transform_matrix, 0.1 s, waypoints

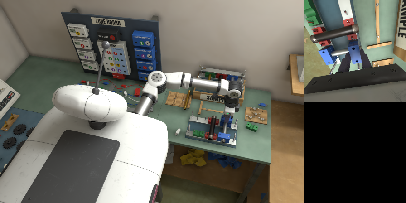R 655 -404 937, 0 0 -100, 100 0 0, 29. Base. Camera -185 -329 2034, 60 24 -76, 29 -95 -8
matrix: -0.004 1.000 0.003 0.655 1.000 0.004 0.000 -0.404 0.000 0.003 -1.000 0.937; gripper: 0.029
base: 0.000 0.000 0.000

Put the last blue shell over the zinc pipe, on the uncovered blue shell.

matrix: 0.005 1.000 0.003 0.655 1.000 -0.005 0.000 -0.404 0.000 0.003 -1.000 0.928; gripper: 0.000
